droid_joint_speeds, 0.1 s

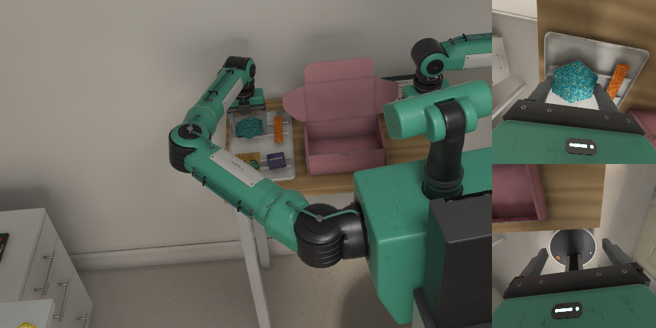R joints 107 34 -82 122 112 -97 91, 415 -88 182, 0 0 -100, 0 -100 0, 110. L joints 99 42 -105 71 99 -84 20, 716 350 34, 0 0 -100, -14 -99 0, 82. Torso joints 477. Base. Camera -843 372 1347, 73 0 -69, -12 -98 -13

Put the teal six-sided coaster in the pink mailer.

[0.00, -0.01, 0.00, 0.00, 0.00, 0.00, 0.01, 0.00, 0.27, 0.37, -0.06, 0.86, 0.03, -0.07, 0.47, 0.30, 0.001, 0.000, 0.000, 0.00]
